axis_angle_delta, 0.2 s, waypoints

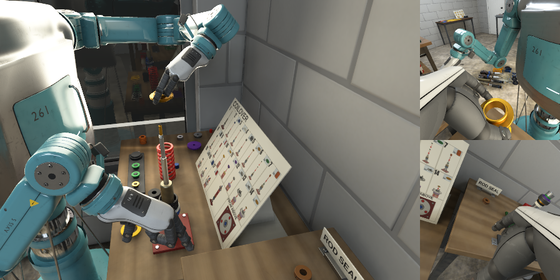R 439 -220 920, 0 14 -99, 100 -4 0, 72, tips 15 -12 123, 16 105 124, 6 44 74. L 378 82 1080, -57 8 -82, 13 99 0, 36, tips 15 -10 124, 14 -77 125, 6 -45 63. Base. Camera 573 -535 1329, -10 85 -51, 99 12 0

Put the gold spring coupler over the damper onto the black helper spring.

right position: 0.0 0.0 0.0; rotation: 0.96 0.04 0.26 0.1; gripper: 7.2; thumb: 0.0 0.0 0.0; index: 0.0 0.0 0.0; middle: 0.0 0.0 0.0
left position: 0.9 -5.1 1.5; rotation: -0.01 -0.01 -1.00 3.4; gripper: 2.1; thumb: 0.1 -1.8 -0.2; index: 0.2 1.6 -0.3; middle: 0.0 0.0 0.0
base: 0.0 0.0 0.0
